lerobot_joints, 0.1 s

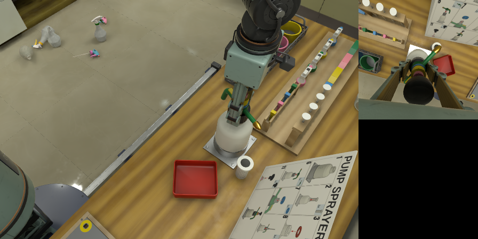R joints 39 42 102 0 36 42, 633 -496 955, 0 0 -100, -99 -15 0, 57. Torso joints 163. Base. Camera 179 -669 1597, 42 36 -83, 63 -78 -2
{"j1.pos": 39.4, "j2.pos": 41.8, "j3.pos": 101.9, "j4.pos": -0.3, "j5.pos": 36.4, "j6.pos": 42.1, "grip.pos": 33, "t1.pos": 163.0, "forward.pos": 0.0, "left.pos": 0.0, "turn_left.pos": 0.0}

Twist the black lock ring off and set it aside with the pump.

{"j1.pos": 39.4, "j2.pos": 41.8, "j3.pos": 102.0, "j4.pos": -0.4, "j5.pos": 36.3, "j6.pos": 21.4, "grip.pos": 25, "t1.pos": 163.0, "forward.pos": 0.0, "left.pos": 0.0, "turn_left.pos": 0.0}
